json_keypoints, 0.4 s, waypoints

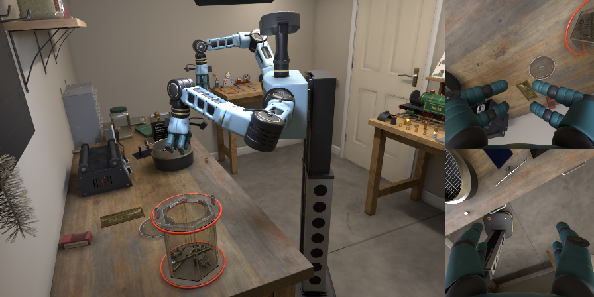R 438 -333 299, -1 0 -100, 1 -100 0, 112, tips 19 -66 131, 19 66 131, -19 66 131, -19 -66 131. L 417 363 230, 16 1 -99, 3 100 1, 30, tips 19 23 109, 19 -23 109, -19 -23 109, -19 23 109. Base. Camera 139 1324 642, 12 -92 -38, -99 -11 -6
{"right": {"points": [439.0, -332.6, 419.4, 437.6, -267.1, 299.2, 438.7, -398.8, 299.6], "thumb": [18.6, -65.9, 131.1], "index": [18.6, 65.7, 131.2], "middle": [-18.6, 65.7, 131.2], "ring": [-18.6, -65.7, 131.2]}, "left": {"points": [398.5, 362.1, 348.5, 417.8, 387.8, 230.3, 416.3, 338.2, 229.7], "thumb": [18.6, 23.2, 109.0], "index": [18.6, -22.6, 109.0], "middle": [-18.6, -23.0, 109.1], "ring": [-18.6, 22.6, 109.1]}, "base": [0.0, 0.0, 0.000]}

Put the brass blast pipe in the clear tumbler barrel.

{"right": {"points": [439.0, -333.1, 419.5, 437.6, -267.5, 299.3, 438.7, -399.2, 299.6], "thumb": [18.6, -65.8, 131.2]}, "left": {"points": [423.6, 184.0, 300.5, 435.7, 206.4, 180.7, 420.9, 159.2, 180.6], "thumb": [18.6, 22.5, 108.9], "index": [18.6, -22.1, 108.9], "middle": [-18.6, -23.1, 109.0], "ring": [-18.6, 22.1, 109.0]}}
